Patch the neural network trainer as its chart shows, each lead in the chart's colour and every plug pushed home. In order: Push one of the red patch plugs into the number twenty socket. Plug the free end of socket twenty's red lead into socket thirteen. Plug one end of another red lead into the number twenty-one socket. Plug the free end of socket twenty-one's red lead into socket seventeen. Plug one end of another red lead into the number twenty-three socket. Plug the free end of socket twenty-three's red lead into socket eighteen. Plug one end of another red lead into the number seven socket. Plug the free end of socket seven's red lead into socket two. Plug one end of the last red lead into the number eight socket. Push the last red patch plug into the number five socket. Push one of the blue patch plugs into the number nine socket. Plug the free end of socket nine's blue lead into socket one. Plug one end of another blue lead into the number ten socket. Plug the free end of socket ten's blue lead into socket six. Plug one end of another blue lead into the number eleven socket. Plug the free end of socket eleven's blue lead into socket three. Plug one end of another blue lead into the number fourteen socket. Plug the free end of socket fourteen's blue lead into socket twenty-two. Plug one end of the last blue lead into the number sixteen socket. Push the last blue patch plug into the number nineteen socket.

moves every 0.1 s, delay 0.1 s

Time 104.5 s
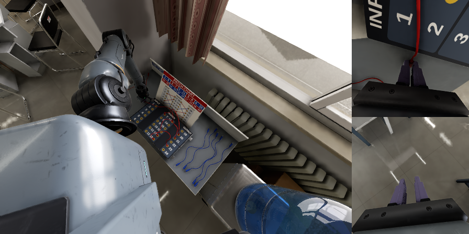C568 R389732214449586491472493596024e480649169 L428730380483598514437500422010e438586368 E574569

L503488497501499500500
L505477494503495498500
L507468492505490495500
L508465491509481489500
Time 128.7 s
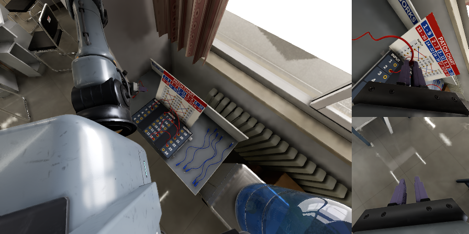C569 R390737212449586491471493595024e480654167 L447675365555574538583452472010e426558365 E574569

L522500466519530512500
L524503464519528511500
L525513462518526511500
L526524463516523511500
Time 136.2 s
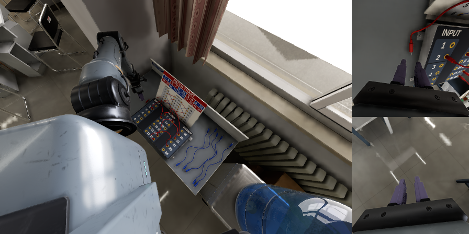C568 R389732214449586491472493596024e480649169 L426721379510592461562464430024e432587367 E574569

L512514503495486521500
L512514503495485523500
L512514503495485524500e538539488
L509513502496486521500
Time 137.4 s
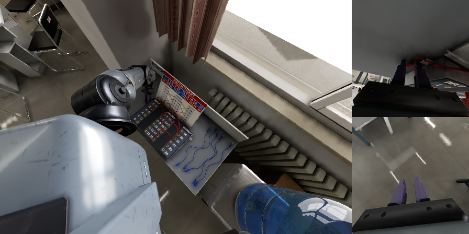C568 R389732214449586491472493596024e480649169 L434732380479583448592499461024e454618353 E574569

hold
L494503502
hold
hold
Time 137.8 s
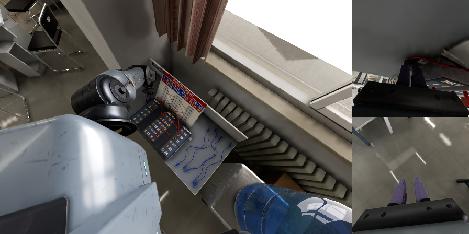C569 R390734215449586491472493596024e481651169 L436734380480582447592498461010e455620354 E574569

L493501501
L492498500
L493492497501498502500
L496484492500496501500
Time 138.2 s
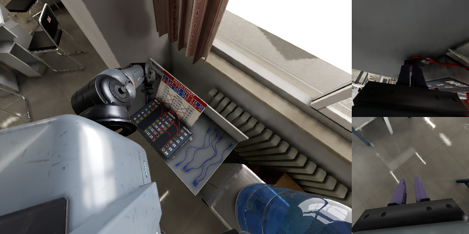C569 R389736212449586491471493595024e480654167 L433736378479583448592500461010e453620353 E574569

L489474487500491501500
L479468483500486500500
L474466482501485497500
L476467482503486495500
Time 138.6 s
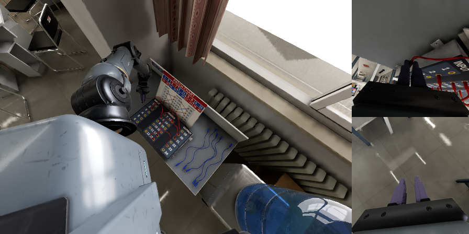C568 R389732214449586491472493596024e480649169 L427720374486583447597501476010e443598365 E574569

L479470483504490492500
L482472483506495489500
L483472482508501487500
L483471481510506484500
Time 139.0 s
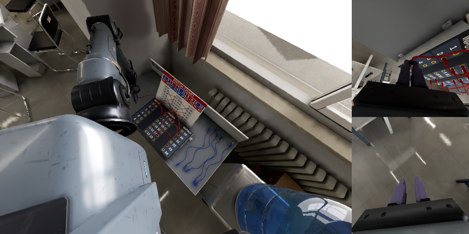C568 R389732214449586491472493596024e480649169 L418707366503588453599490486010e430574369 E574569

L487471480512513480500
L492472479514520478500
L498477480514526477500
L503483482513530477500
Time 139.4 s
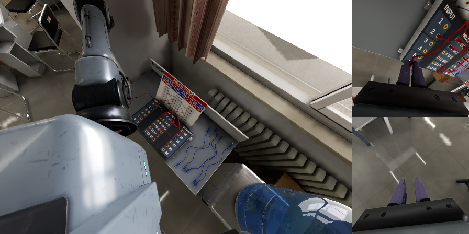C568 R389732214449586491472493596024e480649169 L413694357520592467585467459010e429560369 E574569

L506489483512532477500
L508493483511533477500
L509496483509533477500
L511498484508533477500
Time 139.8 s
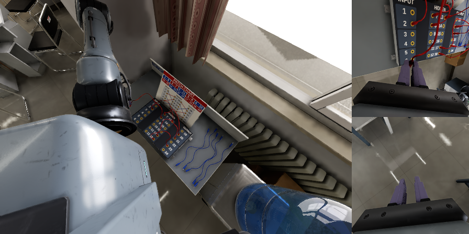C568 R389732214449586491472493596024e480649169 L416690350537588469540455420010e428562368 E574569

L511499484508534477500
L511500484508534477500
L512502484506533476500
L512504484505533476500
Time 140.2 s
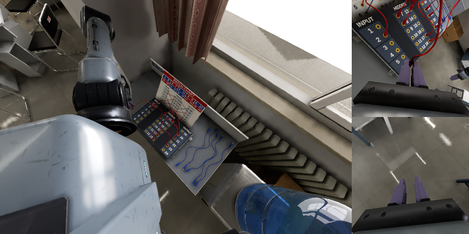C568 R389732214449586491472493596024e480649169 L421689343548577457479462410010e427569368 E574569

L511510485505533476500
L511518488504532476500
L511528492503530477500
L511536495503527480500e502549488
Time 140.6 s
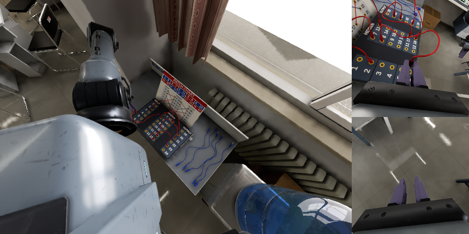C568 R389732214449586491472493596024e480649169 L426696337547562437428485432010e425580366 E574569

L507538497502518487500e502549483
L504535499501509494500
L500525500
L499515500
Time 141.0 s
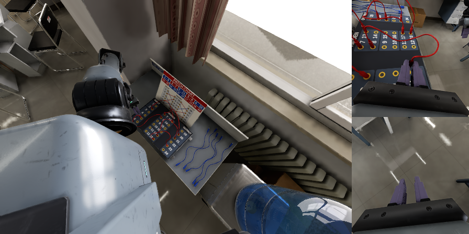C568 R389732214449586491472493596024e480649169 L428711335541555427413500451010e425601359 E574569

hold
L500502500
L500500501
hold
hold
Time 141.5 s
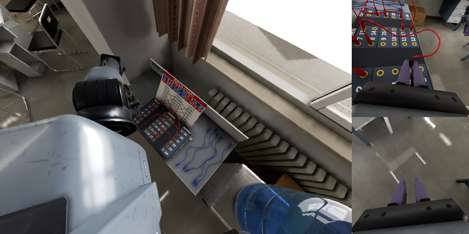C568 R389732214449586491472493596024e480649169 L428714335541556428413500451010e424605356 E574569

L500502500
L500504500
L500505500
L500504500
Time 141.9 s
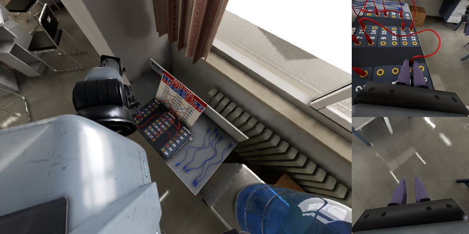C568 R389732214449586491472493596024e480649169 L428715336541556428413500451010e423606355 E574569

L500504500
L499505500
L500507500
L500508500
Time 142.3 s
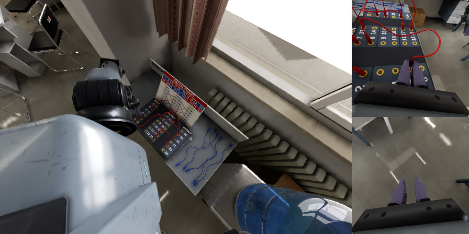C568 R389732214449586491472493596024e480649169 L428715336541554427413500451010e422608353 E574569

hold
L500508499
hold
hold
L501503499
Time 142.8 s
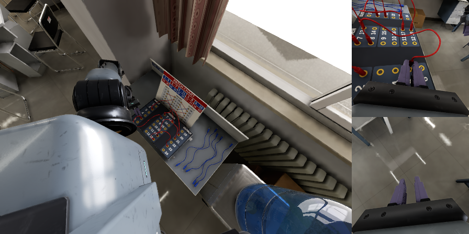C568 R389732214449586491472493596024e480649169 L428715336542554427413501451010e421609352 E574569

L500498499
L499497499
L499497499
L498500499
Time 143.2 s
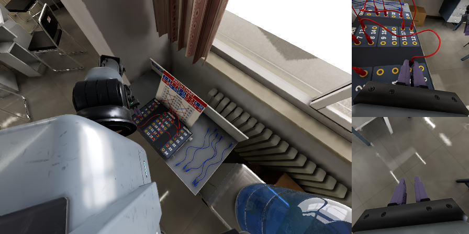C569 R389736212449586491471493595024e480654167 L427719334541556428413500450010e423611353 E574569

L499502499
L500503499
L500504500
L500504501
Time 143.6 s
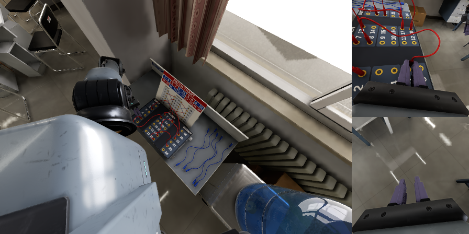C568 R389732214449586491472493596024e480649169 L428715335541555428413500451010e423607354 E574569

L500505500
L500506500
hold
hold
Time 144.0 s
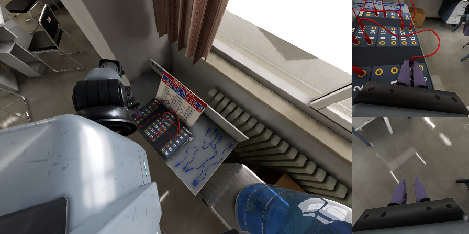C568 R389732214449586491472493596024e480649169 L428715335541554427413500451010e422609353 E574569

L501501500
L501498500
L500497502
L498497504
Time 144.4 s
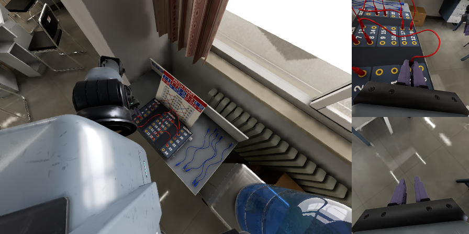C569 R389736212449586491471493595024e480654167 L427719333542556428413500450010e422611353 E574569

L498500502
L500503500
L501504500
L500504500
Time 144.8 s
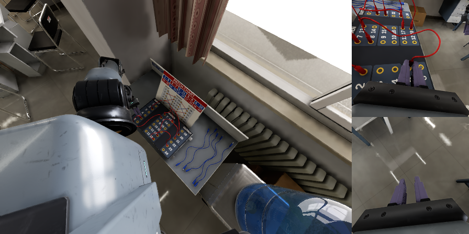C568 R389732214449586491472493596024e480649169 L427715336541556428413500450010e422607354 E574569

L499504500
L499505500
hold
hold
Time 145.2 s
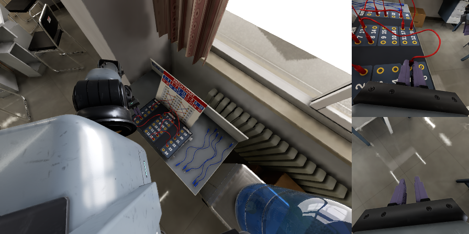C568 R389732214449586491472493596024e480649169 L428715336541554427413500451010e421609352 E574569

L500501499
L500498499
L501497497
L502497495
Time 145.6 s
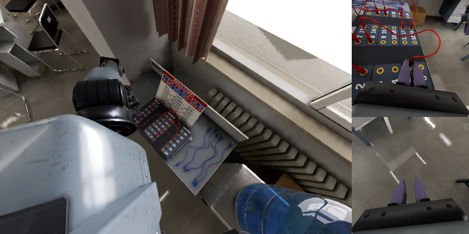C568 R389732214449586491472493596024e480649169 L428715336541556428413500450010e422607354 E574569

L502500497
L501503499
L500504499
L500504499
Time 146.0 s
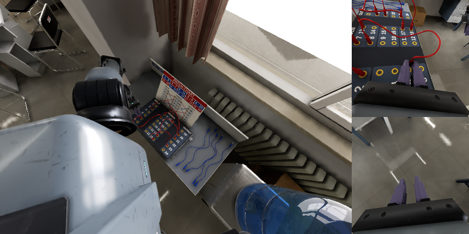C568 R389732214449586491472493596024e480649169 L428715335541556428413500451010e423606355 E574569

L500504500
L500505500
hold
hold
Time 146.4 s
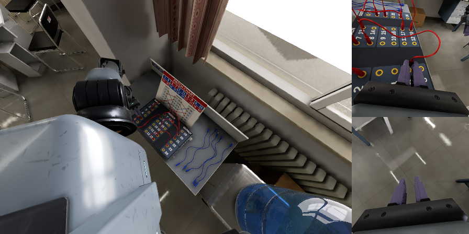C568 R389732214449586491472493596024e480649169 L428715335541555427413500451010e422608353 E574569

L500501499
L500498500
L499497501
L497497502
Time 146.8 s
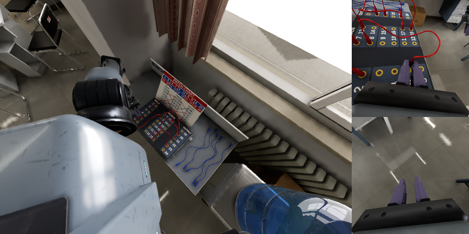C568 R389732214449586491472493596024e480649169 L428715335541556428413500450010e423607355 E574569

L497500500
L499503500
L500504500
L500504500
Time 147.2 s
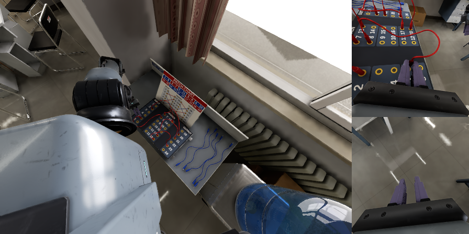C568 R389732214449586491472493596024e480649169 L427715335541556428413500451010e423607354 E574569

L500504500
L500505500
hold
hold
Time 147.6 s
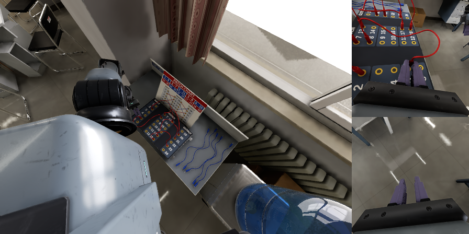C568 R389732214449586491472493596024e480649169 L427715335541555427413500451010e421609353 E574569

L501501500
L501498500
L503497501
L504497503
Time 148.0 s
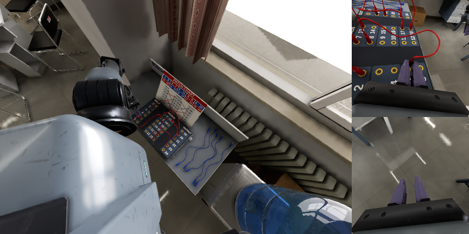C568 R389732214449586491472493596024e480649169 L428715335541556428413500450010e423607354 E574569

L503500502
L501503500
L500504499
L500504500
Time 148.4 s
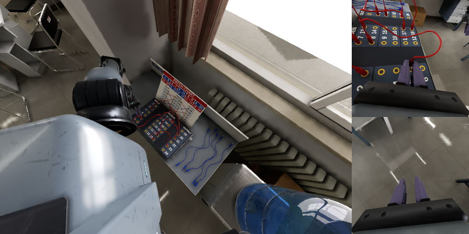C568 R389732214449586491472493596024e480649169 L429715336541556428413500451010e423607355 E574569

L500504500
L500505500
hold
hold
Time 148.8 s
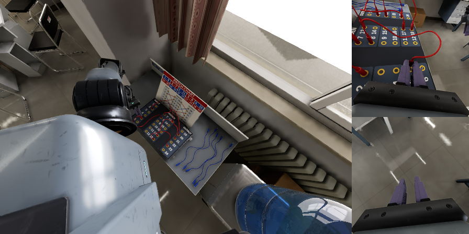C568 R389732214449586491472493596024e480649169 L429715336541555427413500451010e422608353 E574569

L500501500
L500498500
L497497502
L495497504
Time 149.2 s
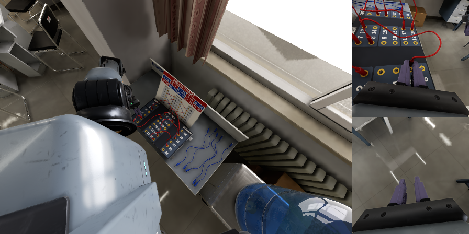C568 R389732214449586491472493596024e480649169 L429715336541556428413500450010e423607355 E574569

L496500502
L499503500
L500504500
L500503500
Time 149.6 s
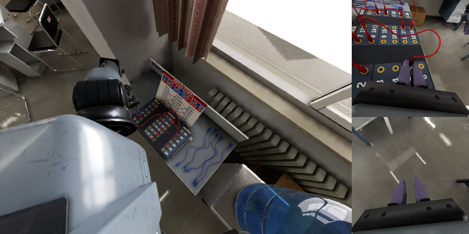C568 R389732214449586491472493596024e480649169 L427715337541556428413500451010e422608354 E574569

L500504500
L500505500
hold
hold
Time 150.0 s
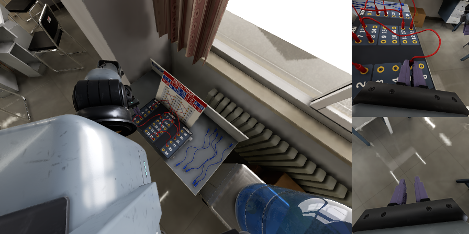C568 R389732214449586491472493596024e480649169 L427715337541555427413500451010e421609352 E574569

L501501500
L501498499
L504497495
L506497491
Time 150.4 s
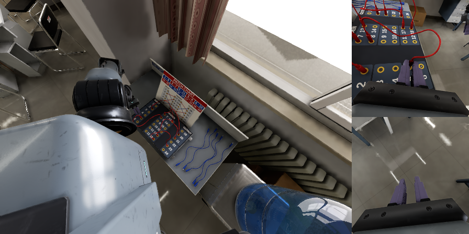C568 R389732214449586491472493596024e480649169 L427715337541556428413500450010e422608354 E574569

L504500493
L501503497
L499503499
L500503500
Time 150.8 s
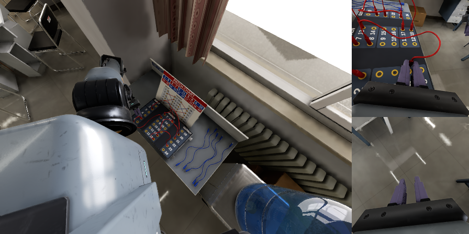C568 R389732214449586491472493596024e480649169 L429715334541556428413500450010e424606356 E574569

L500504500
L500505500
hold
hold
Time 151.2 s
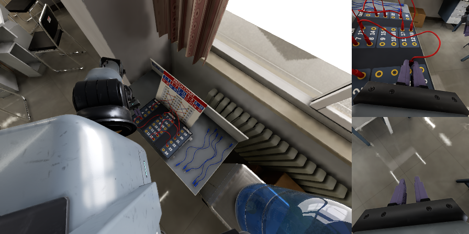C568 R389732214449586491472493596024e480649169 L429715334541555427413500451010e423608354 E574569

L499498502
L498492505
L498491505
hold
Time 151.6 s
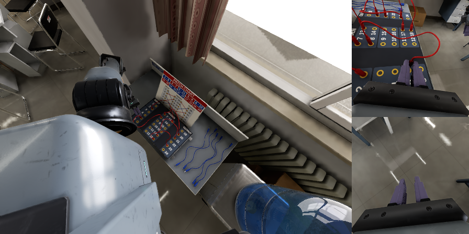C569 R389736212449586491471493595024e480654167 L428718334541556428413500450010e423610354 E574569

hold
hold
hold
hold
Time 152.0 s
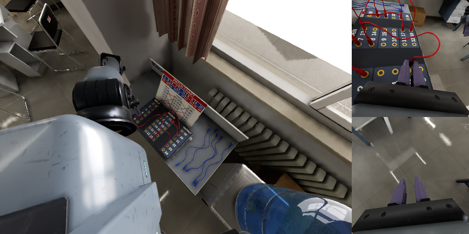C568 R389732214449586491472493596024e480649169 L428713336541556428413500451010e424605356 E574569

L501501500501500503500
L501501500503500506500
L501501502504500507500
L498501502503500507500e514486511
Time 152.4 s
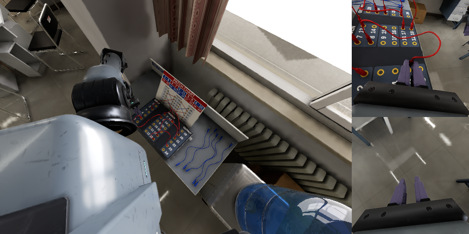C568 R389732214449586491472493596024e480649169 L428713336538560430413497450010e427601359 E574569

L497500500502500505500
hold
hold
hold
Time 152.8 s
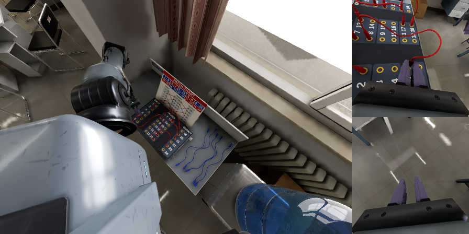C569 R389736212449586491471493595024e480654167 L427717334535564432414493450010e430601361 E574569

L501502499
L501504499
L500504499
L500504500
L500504501
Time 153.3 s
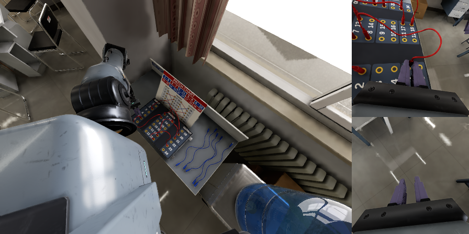C569 R389736212449586491471493595024e480654167 L427719334535564431414493450010e430603360 E574569

L500503500
L500504500
L501504500
hold
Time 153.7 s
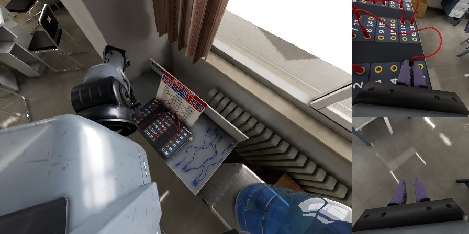C569 R389736212449586491471493595024e480654167 L427720334535564431414493450010e430605359 E574569

hold
L501508500
L501513499502500501500
L501515498503500501500
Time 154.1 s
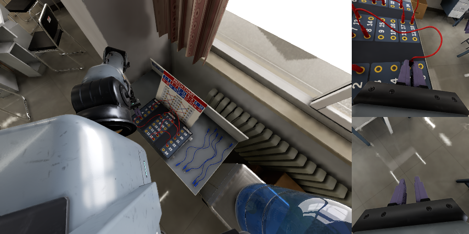C569 R389736212449586491471493595024e480654167 L427721334535563431414492450010e429606358 E574569

L501517498504500502500
L501516498
hold
hold
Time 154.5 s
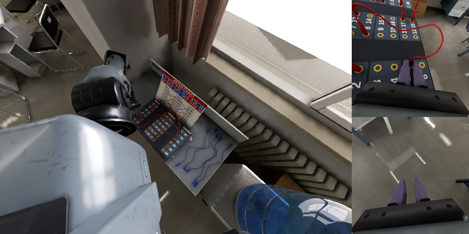C568 R389732215449586491472493596024e480649169 L428719336534563431413493451010e430604359 E574569

hold
L501507498502499502500
L500502500501499501513
L500500500
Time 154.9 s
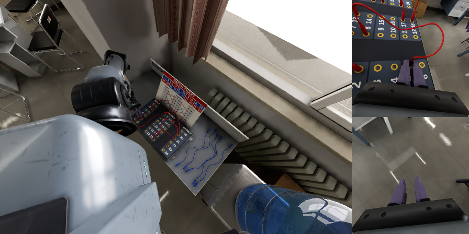C569 R389737212449586491471493595024e480654167 L427723334535563431414493450010e429608357 E574569

L500500500500500501500
hold
hold
hold
